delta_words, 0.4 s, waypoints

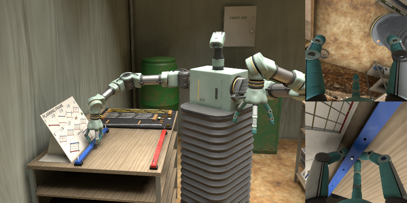R -359 718 1770, -5 100 -2, 99 5 -14, 24, tips 0 -29 147, 12 11 143, -11 10 143. L 393 415 1190, 0 100 0, -70 0 71, 142, tips 0 82 147, 71 -41 147, -71 -41 147. Base. Camera 743, 0 26 97, 100 2 0

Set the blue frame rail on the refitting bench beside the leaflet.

R right 0 tipaway 0 open 16t500496499i510504502m489504502 L right 0 tipaway 0 B500500500
